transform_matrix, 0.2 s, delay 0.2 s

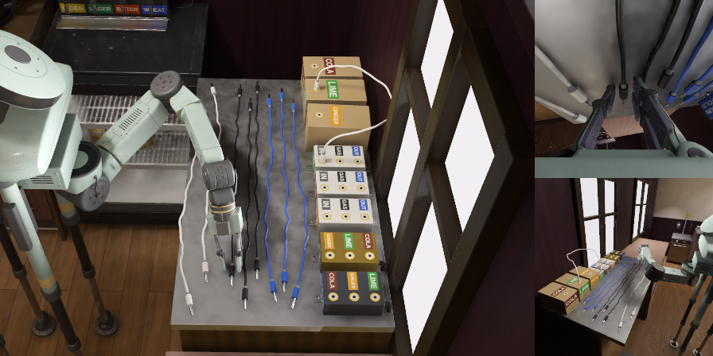R 636 -191 24, 14 -49 -86, 99 0 16, 27. Base. Camera 693 -1164 1433, 2 67 -74, 100 0 3
matrix: 0.077 0.988 0.137 0.636 0.871 0.000 -0.491 -0.191 -0.485 0.157 -0.860 0.024; gripper: 0.027
base: 0.000 0.000 0.000

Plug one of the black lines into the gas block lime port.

matrix: 0.085 0.988 0.132 0.636 0.871 -0.009 -0.492 -0.191 -0.484 0.157 -0.861 0.024; gripper: 0.000
